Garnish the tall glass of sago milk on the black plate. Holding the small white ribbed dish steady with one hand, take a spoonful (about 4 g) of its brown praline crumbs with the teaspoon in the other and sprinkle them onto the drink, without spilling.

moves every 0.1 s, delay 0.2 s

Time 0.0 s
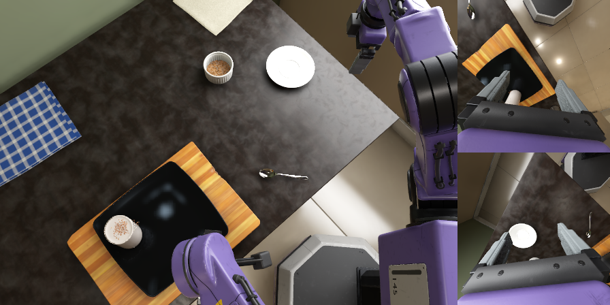C571 R576692377500600500493500400094e566601302 L491687250500600500493500400094e543613187

hold
Re505498500
Re512495501
Re518492502
R498500496
R494500491500500499500
R486502480500500497500
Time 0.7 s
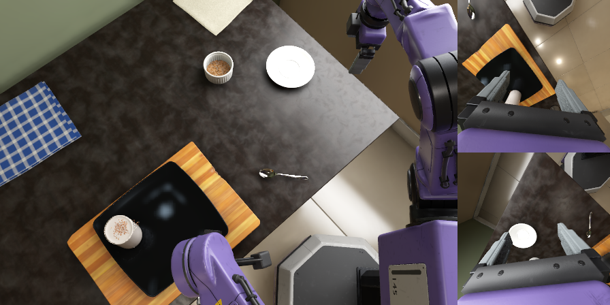C571 R576692377500600500493500400094e570600302 L491687250500600500493500400094e543613187

R477503469500500496500
R471506458499500494500
R467507452499500493500
R466510449499501493500
R465511449499501493500
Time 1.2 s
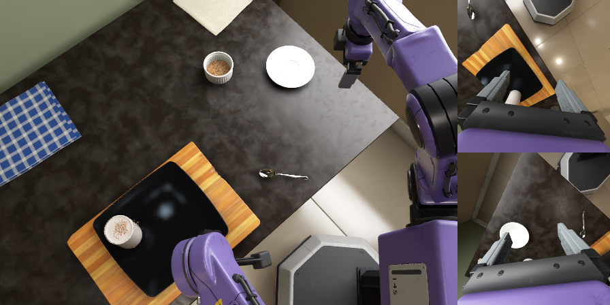C571 R568694366505600500493500400094e567599293 L491687250500600500493500400094e543613187

R466514449498501492500
R466516449498500491500e495508468
R467519449498500491500e503503479
R468522450498500491500e507498491
R471526452498501490500e504497502
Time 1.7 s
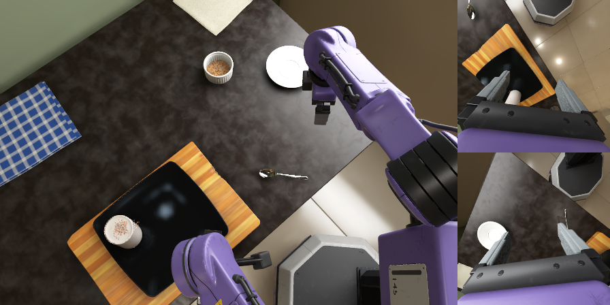C571 R553700344518598499492501400094e561604275 L491687250500600500493500400094e543613187

R473530454498501489500e497499512
R476537458498501488500e487504519
R479543462498501487500e477511523
R485547468498501487500e468519523
R492549475498501488500
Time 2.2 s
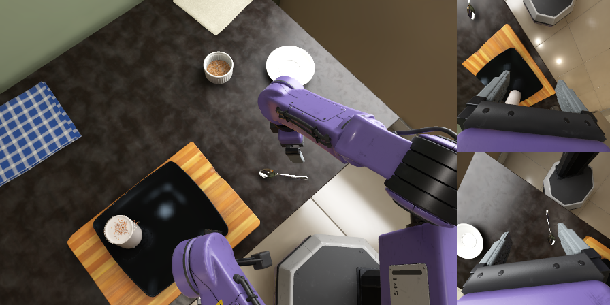C571 R542712324534594497491501400094e561604274 L491687250500600500493500400094e543613187

R497544483498501490500
R500535490499500493500
R501522495499500496500
hold
R501503499
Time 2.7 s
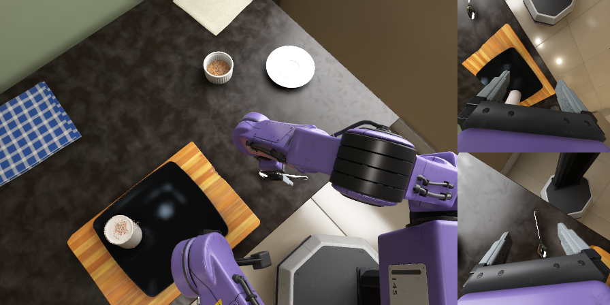C571 R539730316549587495490500401094e547614281 L491687250500600500493500400094e543613187

R501500500500500500500
hold
R500500500
R500501500500500500460
R500505499500500500460
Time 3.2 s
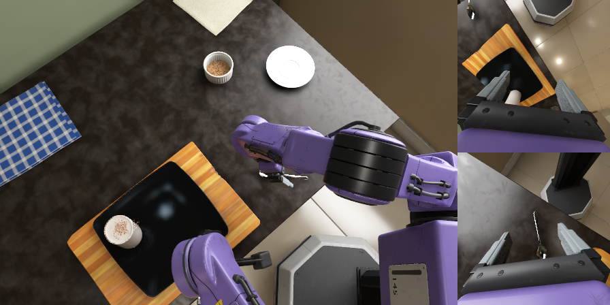C571 R539732316550587495490500401094e545616282 L491687250500600500493500400094e543613187

R502510498500500500460
R503519497500500500470
R505527495
R505531495
R504529496
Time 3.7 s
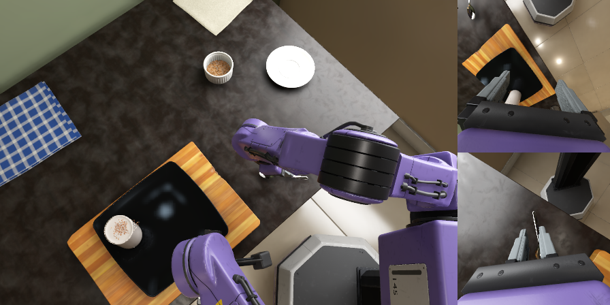C571 R540736315550587495490500401024e543618283 L491687250500600500493500400094e543613187

R503523498
R502517498
R501512499
R500508499
R499504500500500500476
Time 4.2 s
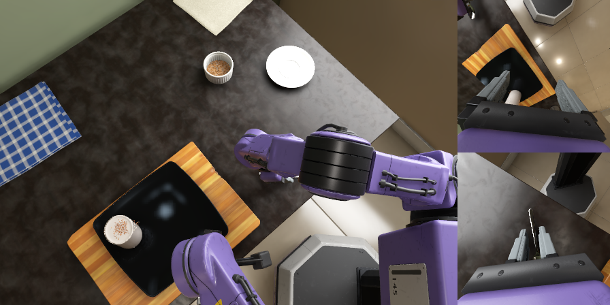C571 R542747314550586495490500401024e538625285 L491687250500600500493500400094e543613187

hold
R500504500
hold
hold
hold
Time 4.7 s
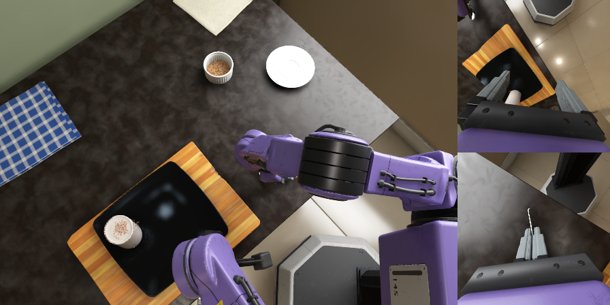C571 R541747313550586495490500401006e537626285 L491687250500600500493500400094e543613187

R500500500
R500496500500501501500
R499490499501505502500
R497484497501509502500e509487496
R495482494502517504500
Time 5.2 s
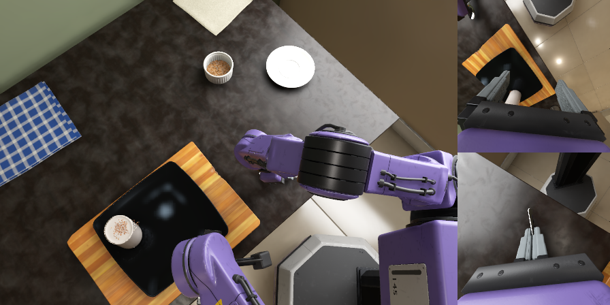C571 R541747313550587495489500401005e537625285 L491687250500600500493500400094e543613187

R492485492502524505500
R490489491502531505500
R488493490502534505500
R488495489501536504500
R487497489500536503500
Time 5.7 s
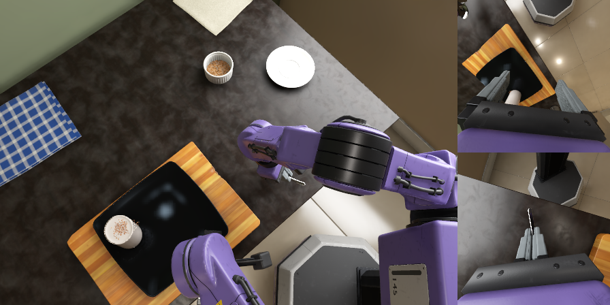C571 R538741311541590483459502409005e542619286 L491687250500600500493500400094e543613187

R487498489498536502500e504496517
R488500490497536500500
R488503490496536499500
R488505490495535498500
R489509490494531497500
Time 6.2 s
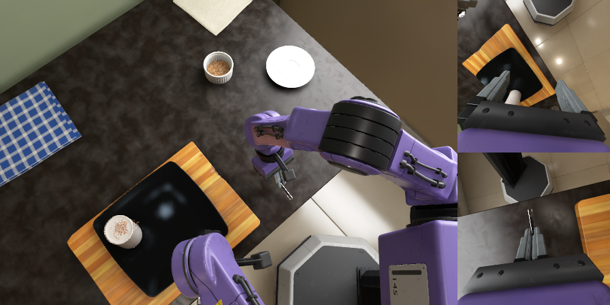C571 R533740306524590465418499443005e544617292 L491687250500600500493500400094e543613187

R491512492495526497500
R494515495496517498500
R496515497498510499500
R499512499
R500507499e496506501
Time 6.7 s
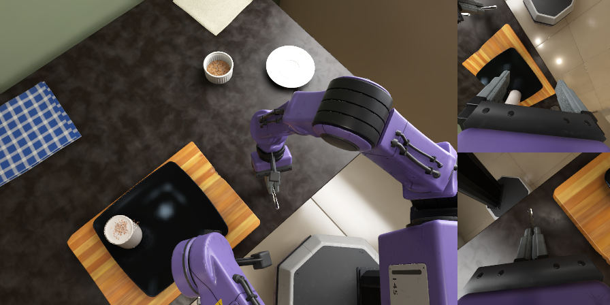C571 R529745303511587452402500478005e544619302 L491687250500600500493500400094e543613187

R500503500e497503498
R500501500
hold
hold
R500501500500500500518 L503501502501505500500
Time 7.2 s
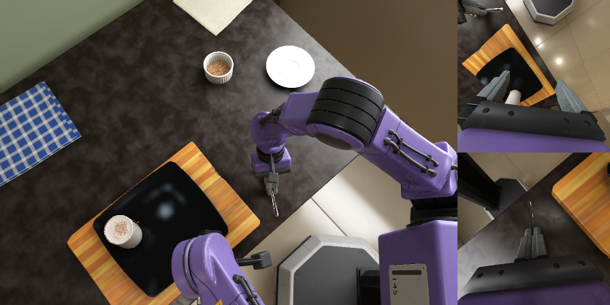C571 R529747302510587451402500481005e542622304 L491687250500600500493500400094e543613187

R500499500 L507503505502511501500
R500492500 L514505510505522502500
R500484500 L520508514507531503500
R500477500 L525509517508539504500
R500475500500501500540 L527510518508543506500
